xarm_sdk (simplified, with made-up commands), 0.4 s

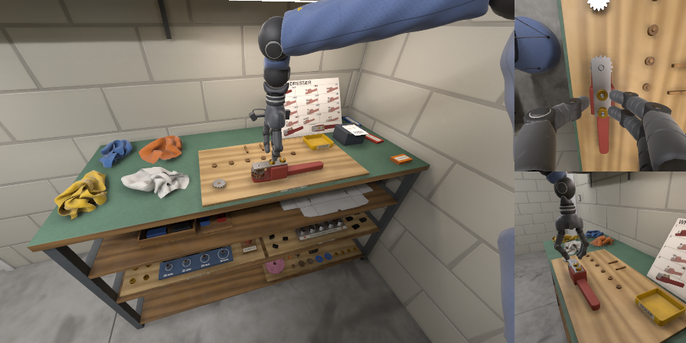R 754 -146 135, 0 0 -100, 100 5 0, 31, tips 0 -30 177, 15 24 178, -15 24 178. Camera 142 -15 511, 79 -9 -60, -12 -99 0
arm.set_servo_cartesian([754.2, -145.9, 134.5, 179.8, 0.3, 92.9])
arm.set_gripper_position(175)
arm.move_thumb(0.0, -29.5, 176.8)
arm.move_index(15.2, 24.4, 178.1)
arm.move_middle(-15.2, 24.4, 178.1)

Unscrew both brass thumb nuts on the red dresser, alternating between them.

arm.set_servo_cartesian([754.9, -145.7, 126.7, 179.8, 0.2, 86.9])
arm.set_gripper_position(37)
arm.move_thumb(0.0, -11.2, 170.8)
arm.move_index(15.2, 10.9, 174.2)
arm.move_middle(-15.2, 10.9, 174.2)
